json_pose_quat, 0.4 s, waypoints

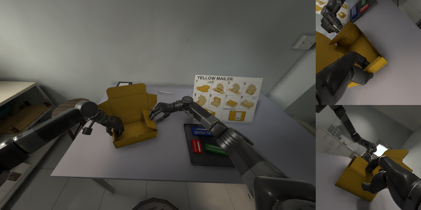R 529 -120 84, -6 73 -68, -5 68 73, 42, tips 15 17 124, 23 74 125, 6 74 125, -10 40 66, -22 39 60. L 509 109 30, 1 15 -99, 3 99 15, 3, tips 16 -34 124, 21 -53 122, 4 -52 122, -10 -43 54, -22 -42 51. Base. Head -15 36. Camera 134 -23 562, 72 -20 -67, -25 -97 3
{"right": {"position": [0.529, -0.120, 0.084], "rotation": [0.017, 0.035, -0.916, -0.399], "gripper": 0.042, "thumb": [0.015, 0.017, 0.124], "index": [0.023, 0.074, 0.125], "middle": [0.006, 0.074, 0.125], "ring": [-0.010, 0.040, 0.066], "little": [-0.022, 0.039, 0.060]}, "left": {"position": [0.509, 0.109, 0.030], "rotation": [0.003, 0.014, 0.997, 0.073], "gripper": 0.003, "thumb": [0.016, -0.034, 0.124], "index": [0.021, -0.053, 0.122], "middle": [0.004, -0.052, 0.122], "ring": [-0.010, -0.043, 0.054], "little": [-0.022, -0.042, 0.051]}, "base": [0.000, 0.000, 0.000], "head": [-0.254, 0.621]}

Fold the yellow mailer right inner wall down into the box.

{"right": {"position": [0.527, -0.102, 0.081], "rotation": [0.017, 0.044, -0.945, -0.324], "gripper": 0.045, "index": [0.024, 0.077, 0.125], "middle": [0.006, 0.078, 0.125], "little": [-0.021, 0.039, 0.060]}, "left": {"position": [0.508, 0.109, 0.023], "rotation": [-0.002, 0.014, 0.997, 0.073], "gripper": 0.000, "thumb": [0.017, -0.067, 0.109], "index": [0.020, -0.041, 0.116], "middle": [0.005, -0.043, 0.117], "ring": [-0.010, -0.043, 0.056]}, "base": [0.000, 0.000, 0.001]}
